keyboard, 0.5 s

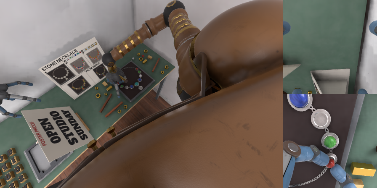R -192 776 435, 0 100 -1, -99 0 -14, 11, tips 0 -15 163, 124 0 173, 0 15 162, -125 0 173. L -758 643 238, 15 98 14, -99 13 10, 190, tips 0 105 179, 105 0 179, 0 -105 179, -105 0 179. Base. Camera 810, 0 92 40, 100 0 0

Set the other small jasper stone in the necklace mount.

R> f2 e1 x11 index 4 0 -3 middle 0 2 2 ring -5 0 -3 L> x1
